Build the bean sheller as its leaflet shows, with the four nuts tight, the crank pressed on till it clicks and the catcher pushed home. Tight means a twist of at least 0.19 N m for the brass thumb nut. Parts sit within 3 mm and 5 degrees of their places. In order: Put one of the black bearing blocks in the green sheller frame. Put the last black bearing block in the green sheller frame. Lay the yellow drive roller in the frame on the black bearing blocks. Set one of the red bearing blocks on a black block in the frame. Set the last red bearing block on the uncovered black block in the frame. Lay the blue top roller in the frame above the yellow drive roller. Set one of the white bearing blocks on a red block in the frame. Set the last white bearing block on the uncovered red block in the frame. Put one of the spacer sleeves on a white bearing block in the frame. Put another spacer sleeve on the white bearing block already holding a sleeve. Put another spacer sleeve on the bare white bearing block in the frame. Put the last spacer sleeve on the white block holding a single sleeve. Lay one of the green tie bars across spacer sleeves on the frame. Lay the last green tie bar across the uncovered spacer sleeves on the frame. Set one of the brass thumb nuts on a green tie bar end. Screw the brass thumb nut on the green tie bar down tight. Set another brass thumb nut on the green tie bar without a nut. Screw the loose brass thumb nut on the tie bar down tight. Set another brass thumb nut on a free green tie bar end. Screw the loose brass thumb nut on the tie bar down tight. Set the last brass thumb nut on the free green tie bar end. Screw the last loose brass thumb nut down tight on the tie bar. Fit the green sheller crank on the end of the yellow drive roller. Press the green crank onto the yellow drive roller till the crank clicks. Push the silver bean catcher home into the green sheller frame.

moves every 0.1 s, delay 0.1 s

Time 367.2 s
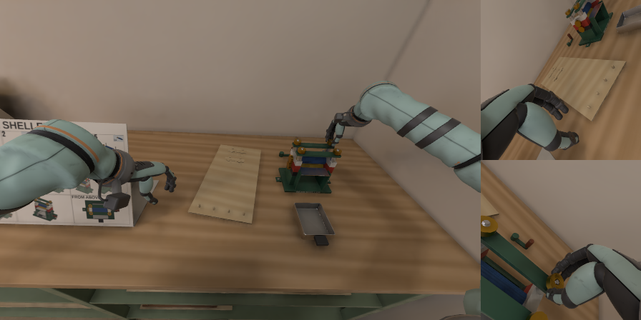C539 R584573374499600497519503598017t512524604i521554605m505554606e617545288 L456577314500600500456500410030t512482605i520439605m505439605e384559261

R500498499501511500500t504517495
R501498499500502500500
hold
hold
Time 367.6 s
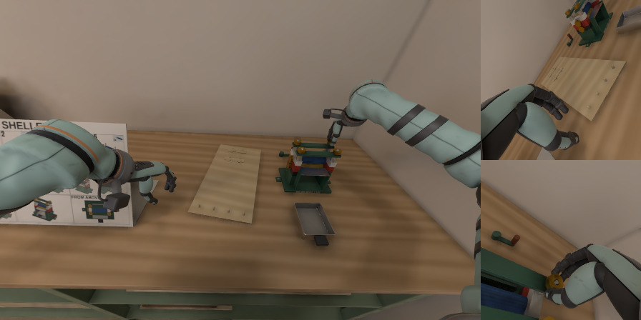C539 R584573374499600498537502593017t513524605i521554605m505553606e614545290 L456577314500600500456500410030t512482605i520439605m505439605e383559261

Rt502514496i498493498m500496498
Rt501505499i499498499m500498499
Rt500499500i500501500m500501500
Rt500499500i500501500m500501500
Rt500499500i500502500m500502500
R499499498t500498500i500502500m500503500
Rt500495500i500505500m500506500
Rt500490500i500510500m500511500
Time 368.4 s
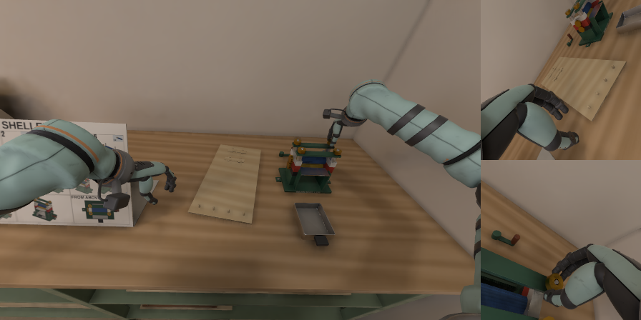C539 R584573374499600498537502593023t513521605i520557605m505556606e614545290 L456577314500600500456500410030t512482605i520439605m505439605e383559261

Rt500486500i500514500m500515500
Rt500487500i500514500m500514500
hold
hold
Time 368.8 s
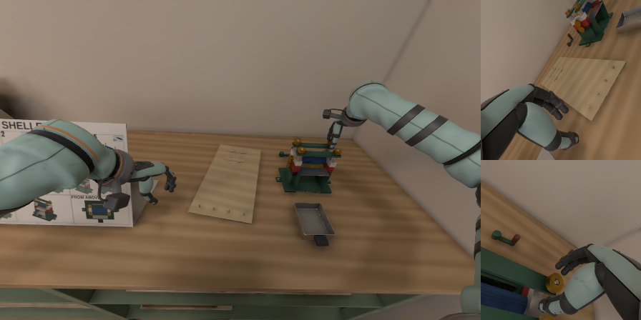C539 R584573374499600498537502593052t513507605i521572606m505572606e614545290 L456577314500600500456500410030t512482605i520439605m505439605e383559261

hold
hold
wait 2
R499497499500497500500
R499497499500482501500
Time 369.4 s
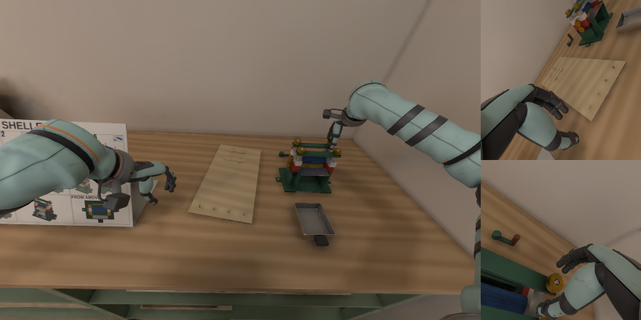C539 R584573374499600498536503593058t513504605i521574606m505574606e614545290 L456577314500600500456500410030t512482605i520439605m505439605e383559261

R500498498501465501500
R501498498501457501500
R502499498501455501500t495499499
R503499499501455501500t490498499
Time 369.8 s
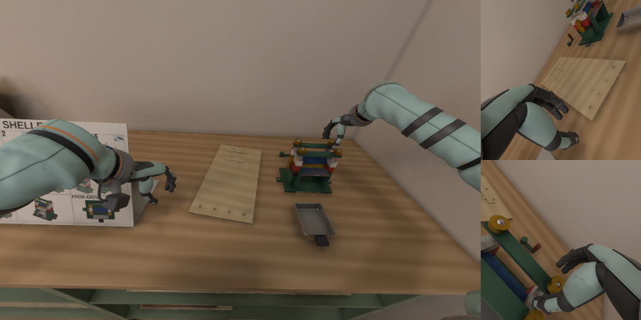C539 R584572374499600497486503599054t519507605i521574606m505574606e618546286 L456577314500600500456500410030t512482605i520439605m505439605e384559261

R502499499502458502500t493495499
R499498500504474502500t498498500
R496497501506490503500t500499500
R495496501507498504500t502500500
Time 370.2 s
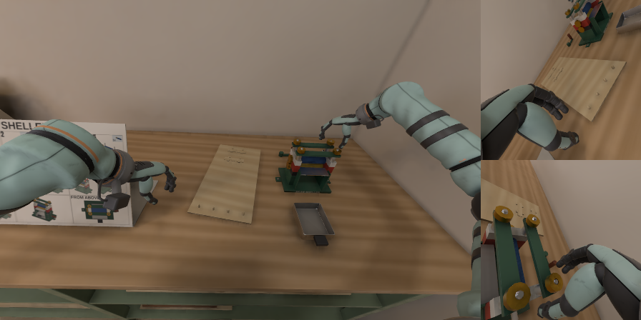C539 R584572374497600501441497581058t511504604i521575606m505574606e616550288 L456577314500600500456500410030t512482605i520439605m505439605e383559261

R496496501508500504500e502511498
R497497502508501504500e502510498
R496498502507500503500
R490497502504500502500
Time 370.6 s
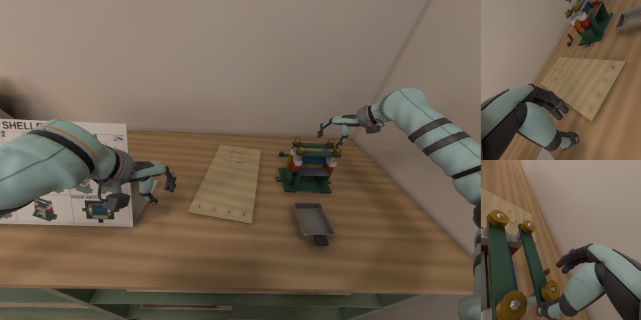C539 R582572376491599512442485580058t513504604i521575606m505574606e618554286 L456577314500600500456500410030t512482605i520439605m505439605e383559261

R483498503
R482498505
R486498508t501504501
R492499512t499506501
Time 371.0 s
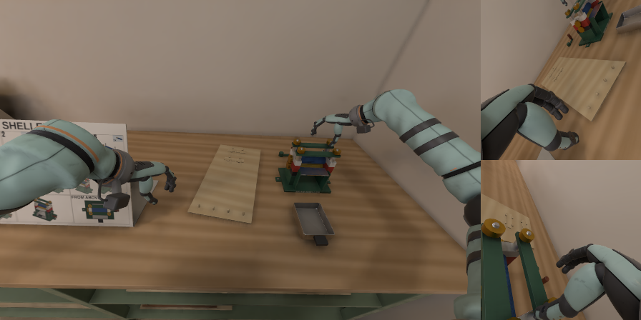C539 R576571379490598514442482579062t514499604i521575606m505574606e616555288 L456577314500600500456500410030t512482605i520439605m505439605e383559261

R498499514t498507501
R505499513t495507500
R512499509t494505500
R516499502t493502500
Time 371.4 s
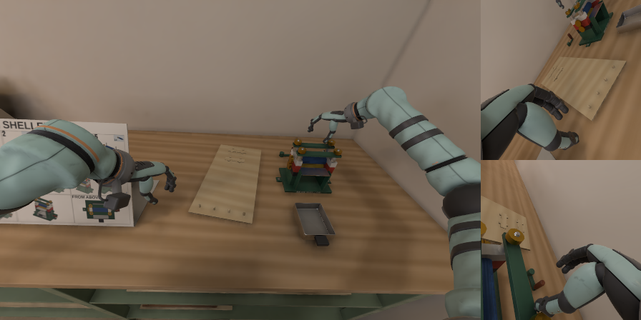C539 R576571384490598514442482579054t517507605i521575606m505574606e612556293 L456577314500600500456500410030t512482605i520439605m505439605e384559261

R516499495t493499500
R513499488t495495499
R508499484t497492499
R501499483t501490499
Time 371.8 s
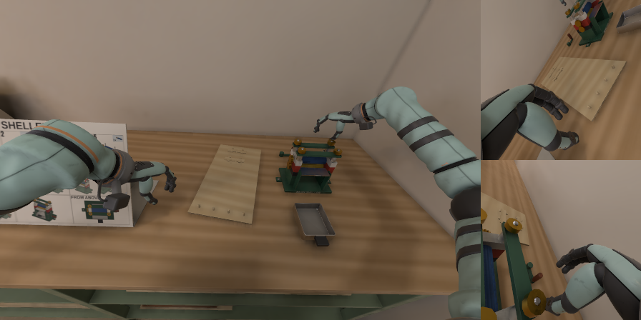C539 R582571382490598515442482579050t508512604i521575606m505574606e614556291 L456577314500600500456500410030t512482605i520439605m505439605e383559260

R493498485t503491500
R487498490t506493500
R484498495t508496500
R484498502t509500501
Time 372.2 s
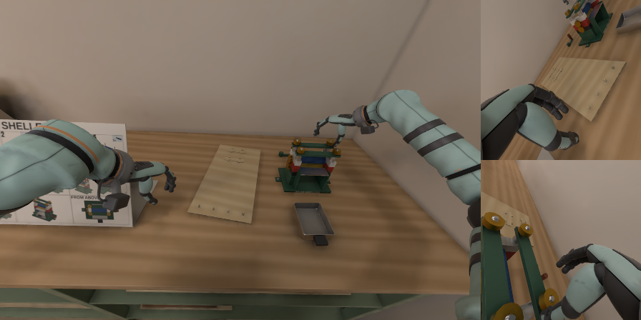C539 R579572378490598515442482579063t506499603i521575606m505574606e617555287 L455577314500600500456500410030t512482605i520439605m505439605e383559261

R487499509t508503501
R493499513t504506501
R500499514t500507500
R507499510t497506500
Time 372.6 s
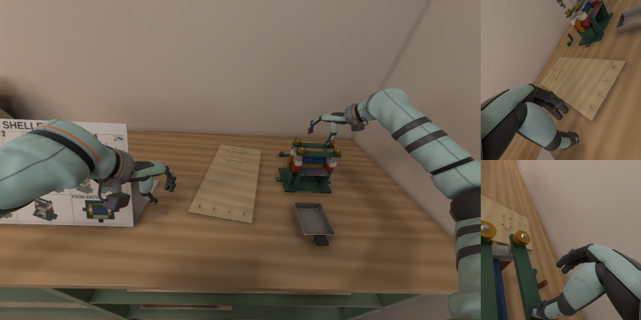C539 R575572382490598514442482579062t519500604i521575606m505574606e614556291 L456577314500600500456500410030t512482605i520439605m505439605e384559261

R512499506t494505500
R515498500t492502500
R516499494t491498500
R514500489t492493500
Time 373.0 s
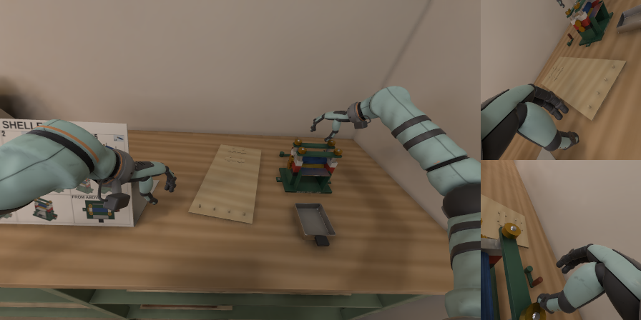C539 R579571384489598514442482579048t517514604i521575606m505574606e612556293 L456577314500600500456500410030t512482605i520439605m505439605e384559261

R509500484t494488500
R500499482t498485500
R493498484t502486500
R487498490t505491500
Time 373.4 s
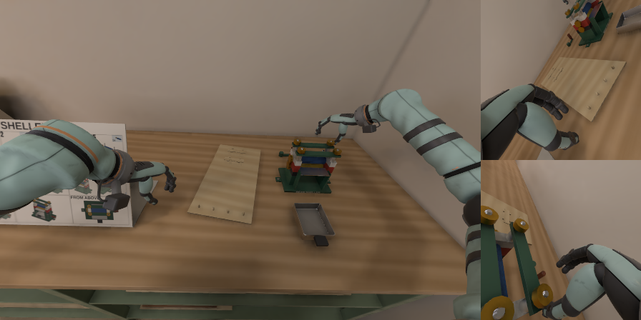C539 R581572379490598515442482579057t505504604i521575606m505574606e616555288 L456577314500600500456500410030t512482605i520439605m505439605e383559261

R484498497t506496500
R485499504t505501500
R489499510t504504500
R496499513t502506500
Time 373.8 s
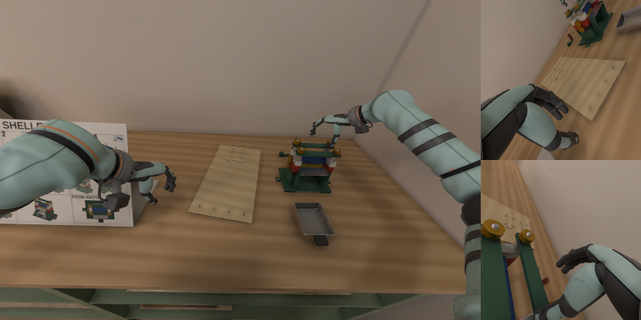C539 R576572379490598514442482579065t514496604i521575606m505574606e616556289 L456577314500600500456500410030t512482605i520439605m505439605e384559261

R501499513t499507500
R508499510t495507500
R513499507t492505500
R516499500t490502500
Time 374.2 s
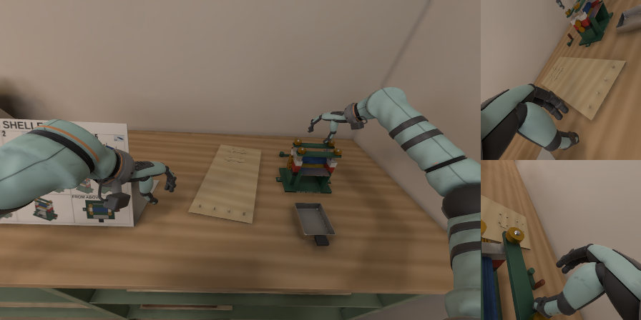C539 R577572384490598514442482580055t520507604i521575606m505574606e612557293 L456577314500600500456500410030t512482605i520439605m505439605e384559261

R517500494t490497500
R516500494t492493500
R513499496t496489500
R507498498t500492500
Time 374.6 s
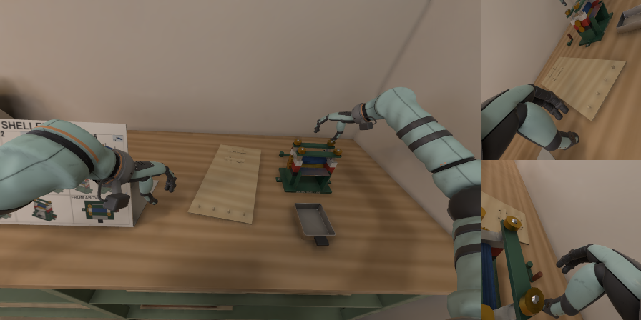C539 R582572383490598514442482579054t509508604i521575606m505574606e613556291 L456577314500600500456500410030t512482605i520439605m505439605e383559261

Rt503497500
Rt504500501
hold
Rt502501500
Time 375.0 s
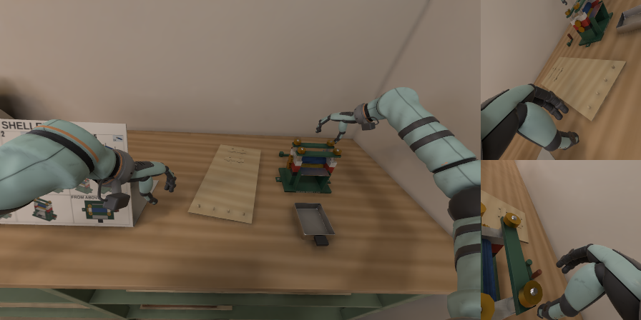C539 R584572383490598514442482579058t511503605i521575606m505574606e613556291 L456577314500600500456500410030t512482605i520439605m505439605e384559261

hold
R498498497
R494499495
R494499492
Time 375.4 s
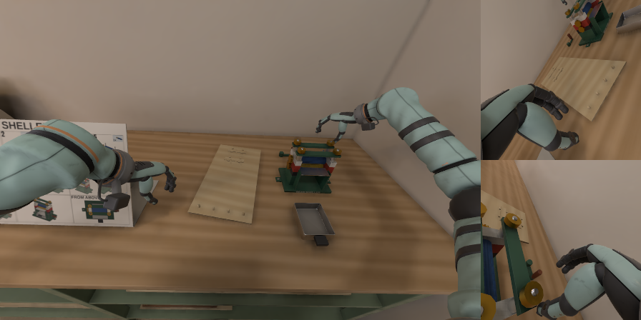C539 R583572383490598515442482579057t513504604i521575606m505574606e613556291 L456577314500600500456500410030t512482605i520439605m505439605e383559261

R497498487
R495498485
R491498487t504499501
R487498491t506500501
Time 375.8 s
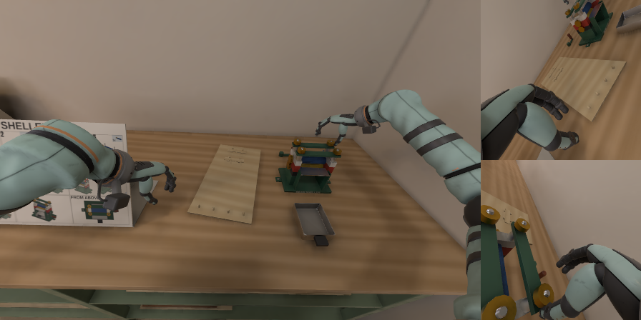C539 R581572378490598515442482579059t508503604i521575606m505574606e616556287 L456577314500600500456500410030t512482605i520439605m505439605e383559261

R484498497t507502501
R485498503t507505501
R488498509t505507501
R493499512t502507500
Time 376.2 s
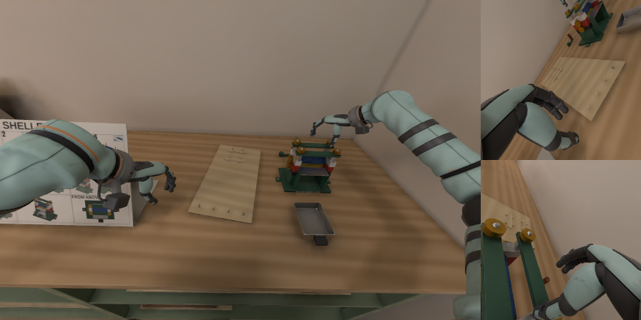C539 R576572379490598514442482579061t516501605i521575606m505574606e616556288 L456577314500600500456500410030t512482605i520439605m505439605e383559261

R499499512t499505500
R506499511t497504500
R511499507t496502500
R514499502t494500500
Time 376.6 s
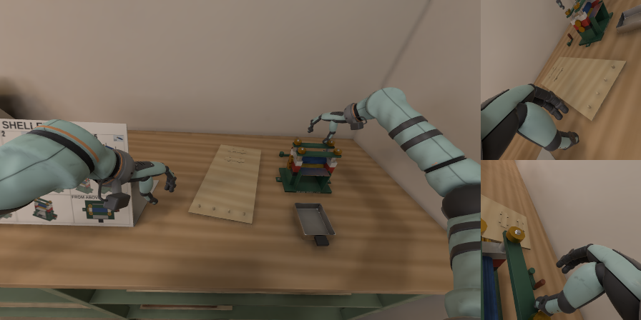C539 R577572384490598514442482579054t519508605i521575606m505574606e612557293 L456577314500600500456500410030t512482605i520439605m505439605e384559261

R515499496t493497500
R513499490t493493500
R510499485t494489499
R504499483t496484499
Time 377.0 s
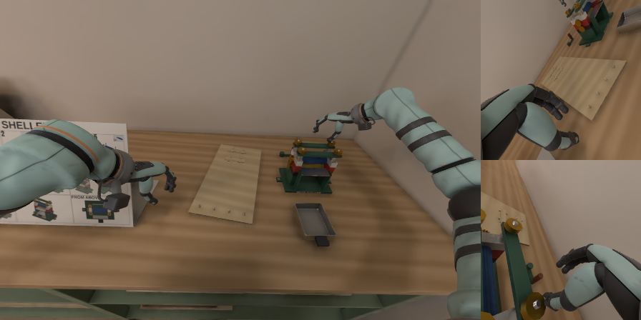C539 R581572382490598514442482579043t512518604i521575606m505574606e614556291 L456577314500600500456500410030t512482605i520439605m505439605e384559260

R499499483t500478499
R493499485t504472500
R489499488t508468500
R488499488t513465500
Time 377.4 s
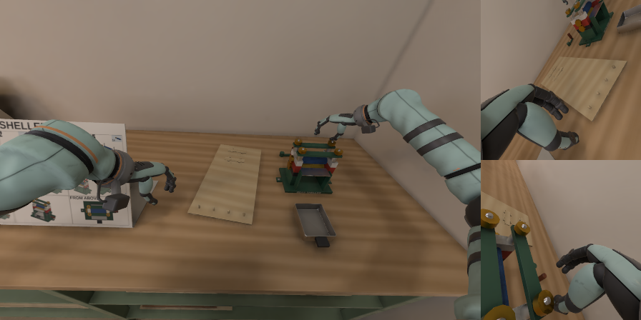C539 R580572378490598515441482579040t497522601i521575606m505574606e617555286 L456577313500600500456500410030t512482605i520439605m505439605e383559259

R491499485t519463499
R500499486t527463499
R511499489t533461499
R515500491t537461497
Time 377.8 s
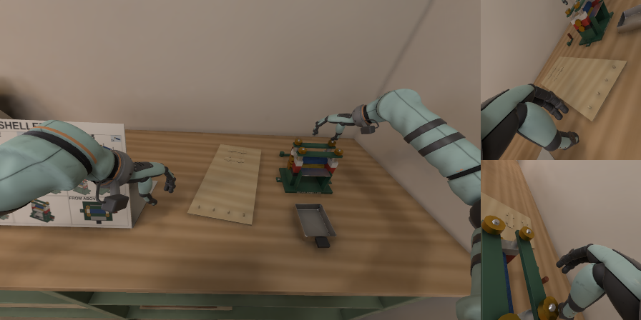C539 R579571376490598515440482578045t490517601i521575606m505574606e618555284 L456577313500600500456500410030t512482605i520439605m505439605e383558259

R509502493t535472496
Rt504509502
Rt491519505
Rt489521505
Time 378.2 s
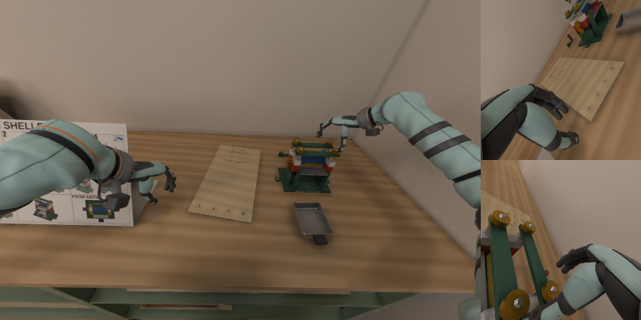C539 R582572376490598515441482579074t523488602i521575606m505574606e618555286 L456577314500600500456500410030t512482605i520439605m505439605e383559261

Rt493513502
Rt496506500
R500496498t498502500
R499497499
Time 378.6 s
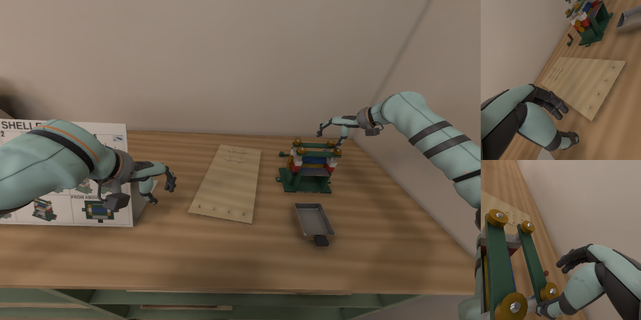C539 R582572376490598514442482579057t513504605i521575606m505574606e618555285 L456577314500600500456500410030t512482605i520439605m505439605e383559261

hold
hold
hold
R500498496498500498500t500502500i499498500m500497500
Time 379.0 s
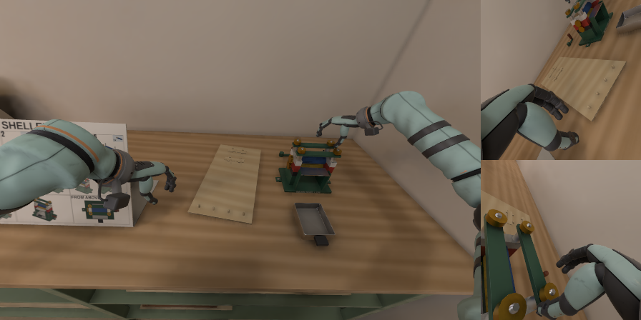C539 R582572377490598514442482579058t513504605i521575606m505574606e618555285 L456577314500600500456500410030t512482605i520439605m505439605e383559261

R502499495495500496500t500508500i499492500m500492500
R502499495494500495500t500504500i500496500m500495500
R501500495494500495500t500505500i500498500m500498499
R502500495494500496500t500501500i500499500m500498500
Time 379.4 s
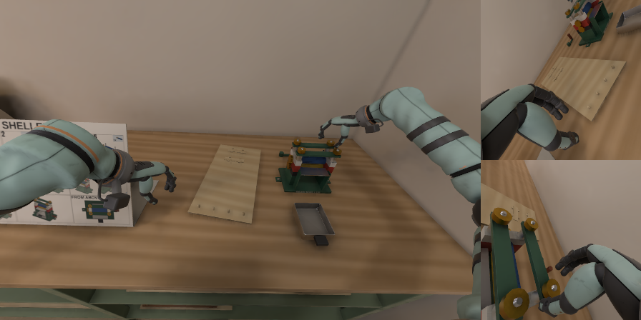C539 R583573375495600507441491580047t513509605i520569606m505569606e617553287 L456577314500600500456500410030t512482605i520439605m505439605e383559261

R502499496494497496500t500504500i500495500m500495500
R501498497497483497500t500504500
R500498498499467498500t500504500i500495500m500496500
R499499498500460499500t500501500i500499500
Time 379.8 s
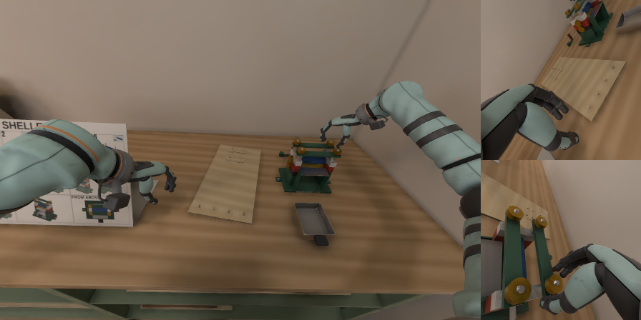C539 R584573374500600501427499569040t513513605i520565606m505564605e614552290 L456577314500600500456500410030t512482605i520439605m505439605e383559261

R498499499500462500500t500507499i500496499m500496499
R498498499500476500500t500501500i500499500m500499500
Rt500504499i500497499m500498499
Rt500499500i500501500m500502500
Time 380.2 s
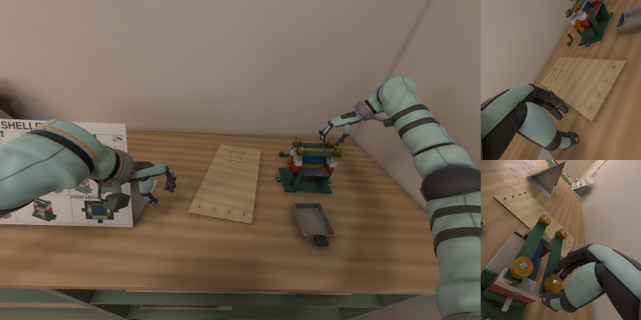C539 R584573374499600501405499530033t513516604i520563605m505562605e604552300 L456577314500600500456500410030t512482605i520439605m505439605e384559260

hold
R500498498500500500500
hold
Rt500504500i500496500m500496500
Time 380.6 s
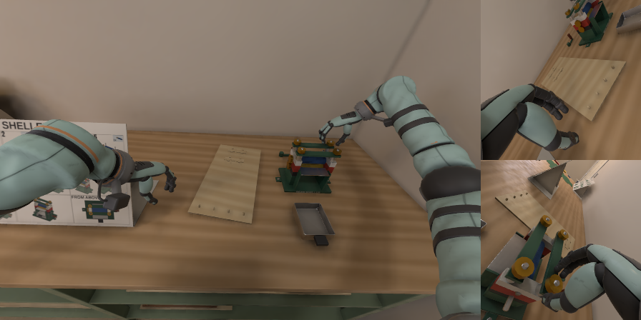C539 R584573374499600501405499530034t513516604i520563605m505563605e604552301 L456577314500600500456500410030t512482605i520439605m505439605e383559261

hold
Rt500504500i500496500m500496500
Rt500504500i500496500m500496500
Ri500496500m500496500
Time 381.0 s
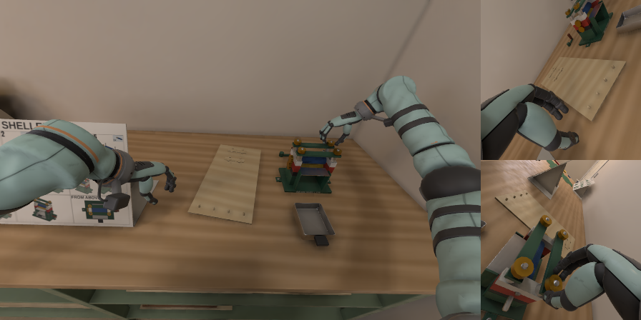C539 R584573374500600500405499530027t513520604i520559605m505559605e604552300 L456577314500600500456500410030t512482605i520439605m505439605e383559261

Rt500503500i500496500m500496500
Rt500499500i500496500m500496500
Ri500496500m500496500
Rt500501500i500501500m500501500
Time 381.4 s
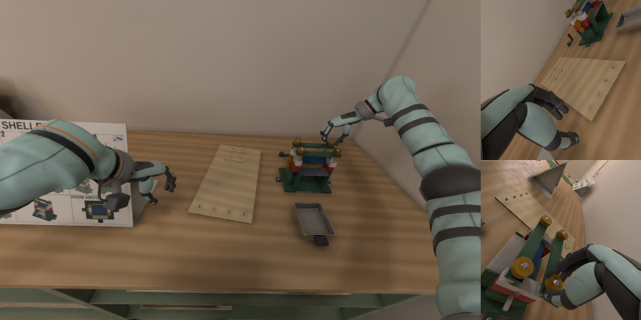C539 R584573374500600500405499530021t513521604i520555605m505555605e604552301 L456577314500600500456500410030t512482605i520439605m505439605e383559261

Rt501513497i499496498m500496498
Rt502523493i498491497m499491496
Rt503529488i498486495m499487494
R499498498500511500500m499487494
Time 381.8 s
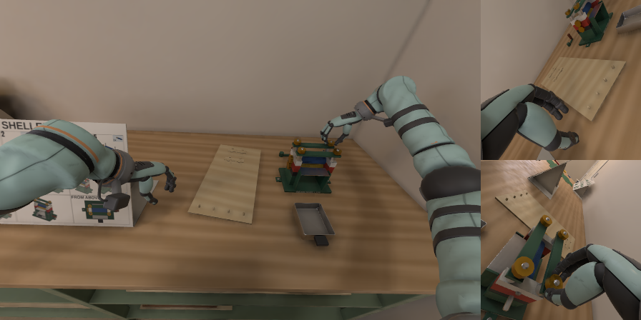C539 R584573374500600500405499530018t514524604i520554605m505554605e604552301 L456577314500600500456500410030t512482605i520439605m505439605e383559261

R499498499500530500500t502529487i498485494m500485493
R499498499500543500500t503530487
R499498499501547500500
R500498499501548500500t509530487i497486495m499484493
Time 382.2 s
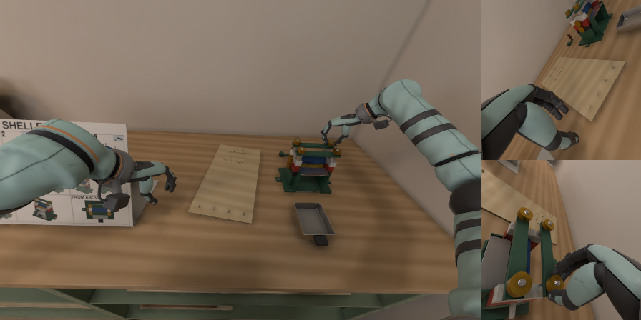C539 R584573374500600500429500570016t507525603i521553604m506554605e612553293 L456577314500600500456500410030t512482605i520439605m505439605e383559261

R499498499500548500500t512529487
R499497499501537500500
R499497498501519500500t518528487
R500497498
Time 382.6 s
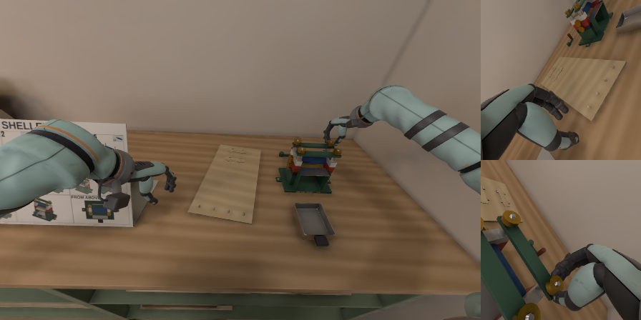C539 R584573374501600501480499598012t501527602i520551604m507554605e618547285 L456577314500600500456500410030t512482605i520439605m505439605e383559261

Rt521528487m497483492
Rt522528487
hold
Rt516523491i498490496m498487494
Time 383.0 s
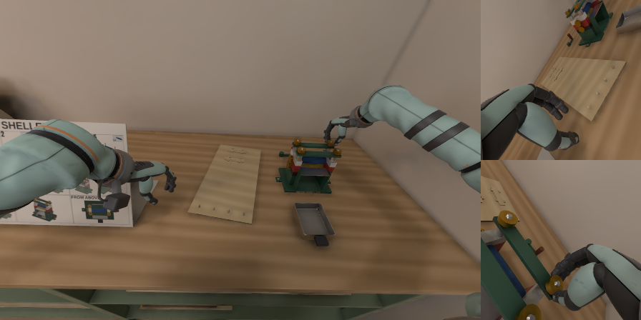C539 R584573374500600501482500598013t502527602i521551604m507554605e618547285 L456577314500600500456500410030t512482605i520439605m505439605e383559261

Rt506508499i499496499m499495499
Rt499500500i500501500m500501500
Rt499499500m500501500
Rt500499500i500502500m500502500
Rt501498500i500502500m500502500
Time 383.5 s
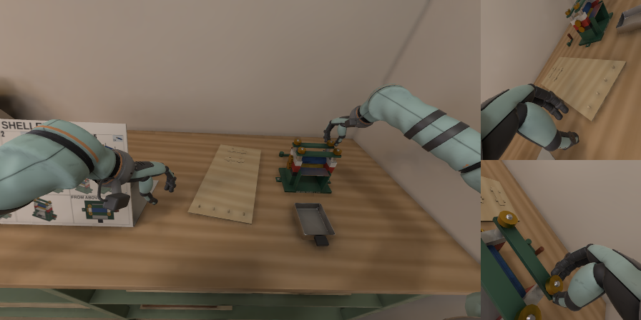C539 R584573374500600500482500598016t501525603i521553605m507556605e618547285 L456577314500600500456500410030t512482605i520439605m505439605e383559261

Rt503493500i500506500m500505499
Rt508489501i500511500m499509499
Rt509491501i499511500m499506500
Rt508495502i499505501
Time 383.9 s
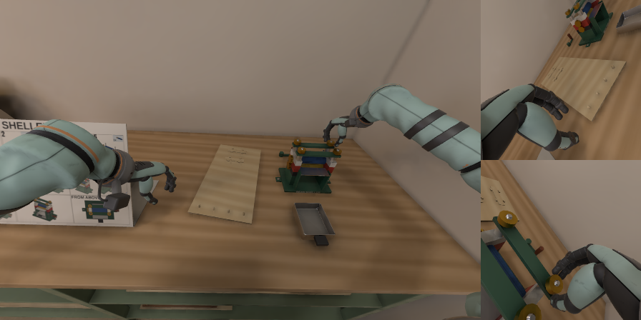C539 R584573374501600500482500598027t504519603i521559605m507561605e618546285 L456577314500600500456500410030t512482605i520439605m505439605e383559261

R499496498t505499501m499500501
R499487498
R502478499
R512476502500504498500
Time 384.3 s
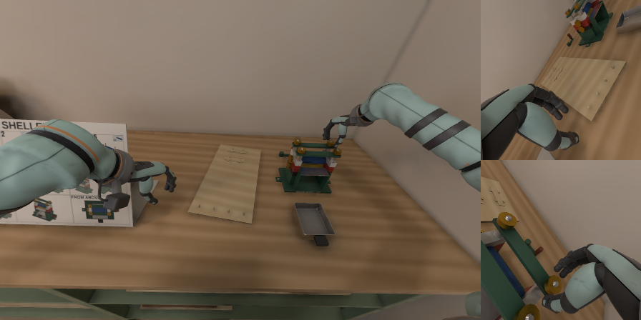C539 R584571374501600500482500598036t512515604i520564606m506564605e618546286 L456577314500600500456500410030t512482605i520439605m505439605e383559261

R523479506500509495500
R533488509500513493500
R539497510500515492500
R542500511500516491500
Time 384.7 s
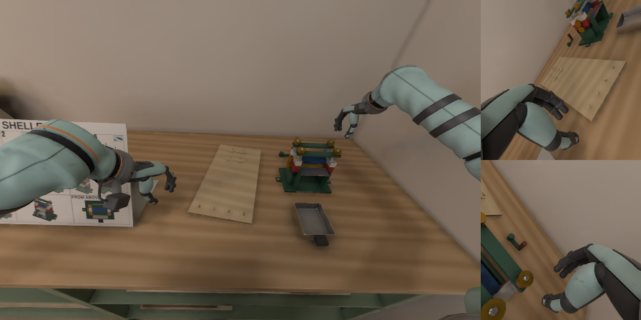C539 R593563377506600500494501600036t512515604i520564606m506564606e616543288 L456577314500600500456500410030t512482605i520439605m505439605e384559261

R543500512500516490500
R542500512500516490500
R542500512499516490500
R542500512498516491500
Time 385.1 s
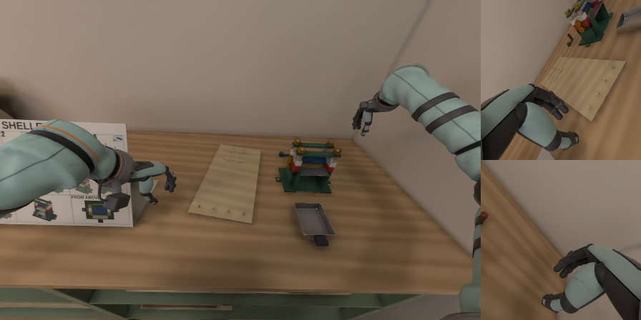C539 R613564382519598496518501598036t512515604i520564606m506564606e613543292 L456577314500600500456500410030t512482605i520439605m505439605e383559261

R541501512498516491500
R536501510498514491500
R528499508499511493500
R515498503500506495500
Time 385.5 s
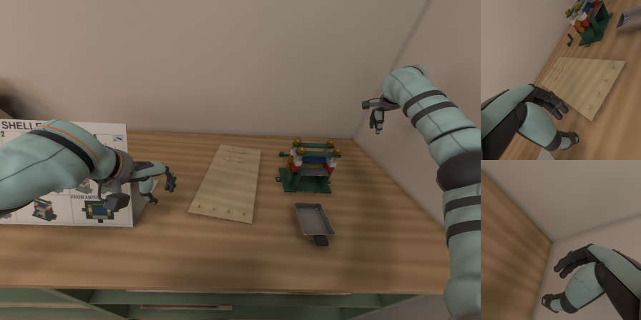C539 R631565387528595486540501592036t512515604i520564606m506564606e603543301 L456577314500600500456500410030t512482605i520439605m505439605e383559261

hold
hold
hold
hold
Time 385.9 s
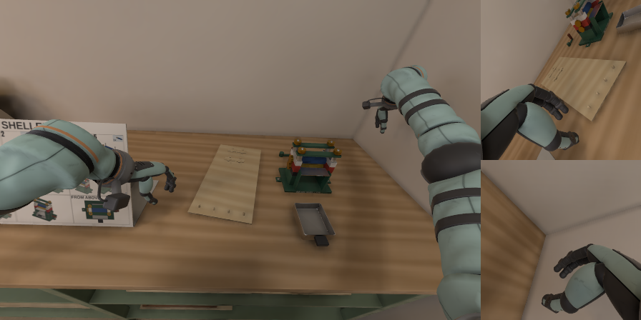C539 R635565389531594485545500589036t512515604i520564606m506564606e599541304 L456577314500600500456500410030t512482605i520439605m505439605e383559261

hold
R498499498
R498499498
hold
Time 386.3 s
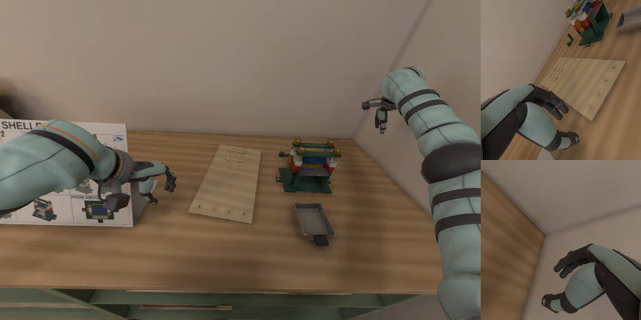C539 R635565389531594485545500589036t512515604i520564606m506564606e599542303 L456577314500600500456500410030t512482605i520439605m505439605e383559261

hold
B501504504
B503515515
R496497498 B506529529
B508543542
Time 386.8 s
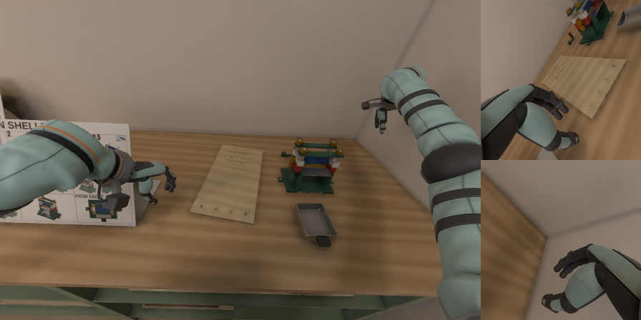C539 R634566389530594485545500589036t512515604i520564606m506564606e596542304 L455576314499600500456500410030t512482605i520439605m505439605e381559260

B509551551
B509554553
B509550549
B507541541
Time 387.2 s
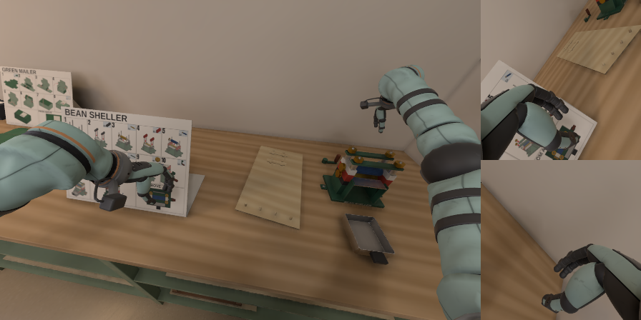C539 R634564389532594485545500589036t512515604i520564606m506564606e600541303 L455577313501600500456500410030t512482605i520439605m505439605e384559259

B505528529
B502512513
hold
hold
